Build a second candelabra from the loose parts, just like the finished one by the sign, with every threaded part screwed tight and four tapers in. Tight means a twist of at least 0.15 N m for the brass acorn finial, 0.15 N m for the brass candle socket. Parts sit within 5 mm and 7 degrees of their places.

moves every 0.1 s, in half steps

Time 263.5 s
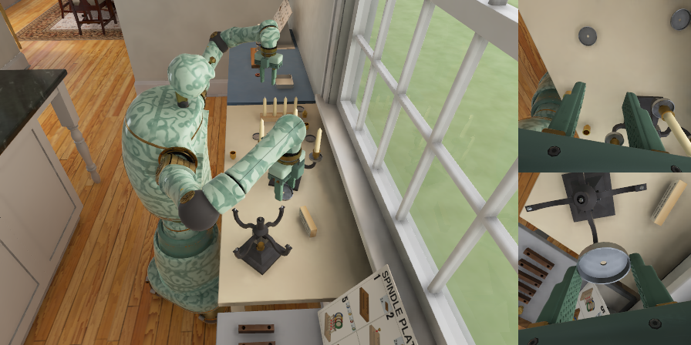C543 R520677420500600500561500579054e468646373 L512679590500600501590500455042e457650627

B500560501
B500558501
B501555500
B501551500
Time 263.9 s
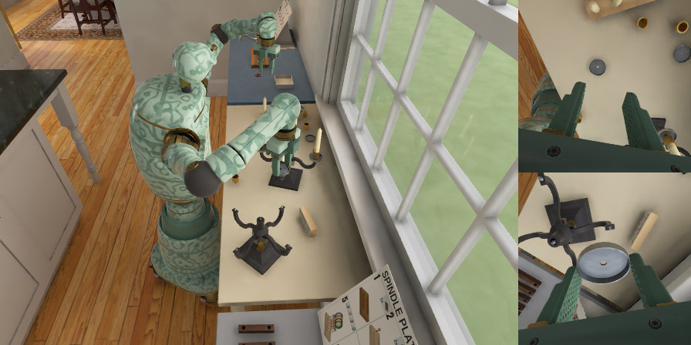C543 R519677444500600500561500579054e468646397 L511679614500600500590500456042e456650651

B500546501
B500539501
B500531501
B500524500
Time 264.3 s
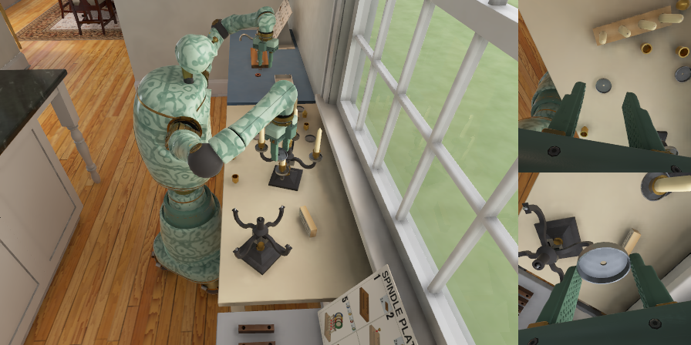C543 R519677460500600500560500580054e467646415 L510679630500600500590500456042e455650668

B500516500
hold
hold
hold
